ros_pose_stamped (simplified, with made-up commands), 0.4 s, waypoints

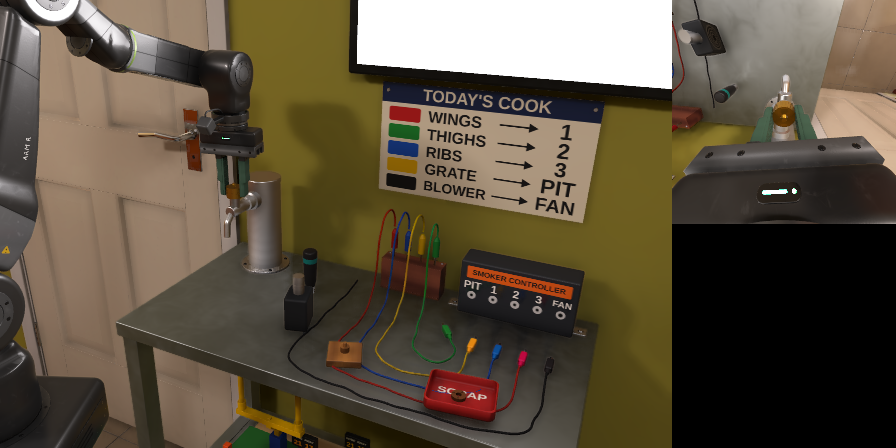R 494 -283 206, 0 0 -100, 22 97 0, 29. Camera -612 -515 596, 92 3 -38, 4 -100 1
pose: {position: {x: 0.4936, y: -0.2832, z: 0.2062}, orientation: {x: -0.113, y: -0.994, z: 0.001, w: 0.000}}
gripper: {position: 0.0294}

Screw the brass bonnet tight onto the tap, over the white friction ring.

pose: {position: {x: 0.4934, y: -0.2835, z: 0.2035}, orientation: {x: -0.117, y: -0.993, z: 0.001, w: 0.001}}
gripper: {position: 0.0444}
